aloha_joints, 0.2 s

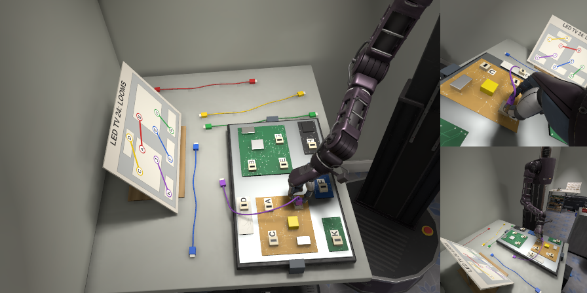R joints 0 12 -10 85 -22 -57 83, 456 -244 85, 24 14 -96, 54 -84 1, 5, tips 15 27 104, 14 52 105, 5 38 52, -9 36 47, -18 35 42. Torso joints 924. Base. Camera 1019 -71 1040, -50 -38 -78, -55 83 -6
[0.000, 0.216, -0.171, 1.476, -0.377, -0.992, 1.456, 0.07, 0.015, 0.027, 0.104, 0.014, 0.052, 0.105, 0.005, 0.038, 0.052, -0.009, 0.036, 0.047, -0.018, 0.035, 0.042, 0.924, 0.000, 0.000, 0.000]

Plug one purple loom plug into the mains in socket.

[0.000, 0.216, -0.171, 1.472, -0.377, -0.990, 1.456, 0.00, 0.015, 0.043, 0.099, 0.016, 0.036, 0.099, 0.005, 0.038, 0.052, -0.009, 0.036, 0.047, -0.018, 0.035, 0.043, 0.924, 0.000, 0.000, 0.000]
